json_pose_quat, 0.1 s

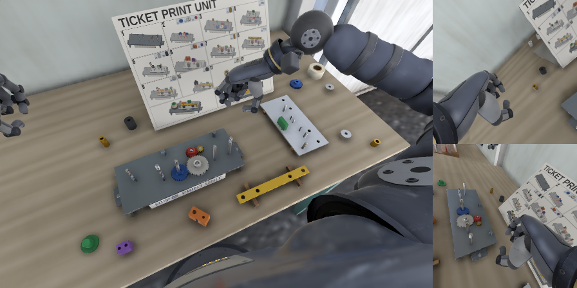R 427 -224 972, -17 20 -96, 72 69 1, 17, tips 17 24 107, 17 69 108, 6 44 75, -10 40 66, -21 39 60. L 509 200 1052, 0 0 -100, -98 17 0, 11, tips 18 -29 106, 18 -65 108, 7 -44 74, -10 -40 66, -22 -39 60. Base. Head -25 57. Camera 125 -29 1370, 49 -23 -84, -42 -91 0
{"right": {"position": [0.427, -0.224, 0.972], "rotation": [0.121, -0.388, -0.912, -0.058], "gripper": 0.017, "thumb": [0.017, 0.024, 0.107], "index": [0.017, 0.069, 0.108], "middle": [0.006, 0.044, 0.075], "ring": [-0.010, 0.040, 0.066], "little": [-0.021, 0.039, 0.060]}, "left": {"position": [0.509, 0.200, 1.052], "rotation": [0.000, -0.642, 0.766, 0.000], "gripper": 0.011, "thumb": [0.018, -0.029, 0.106], "index": [0.018, -0.065, 0.108], "middle": [0.007, -0.044, 0.074], "ring": [-0.010, -0.040, 0.066], "little": [-0.022, -0.039, 0.060]}, "base": [0.000, 0.000, 0.000], "head": [-0.430, 0.998]}

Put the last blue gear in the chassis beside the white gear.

{"right": {"position": [0.446, -0.275, 0.962], "rotation": [0.121, -0.390, -0.911, -0.058], "ring": [-0.010, 0.041, 0.065]}, "left": {"gripper": 0.010, "ring": [-0.010, -0.041, 0.065], "little": [-0.021, -0.039, 0.059]}}
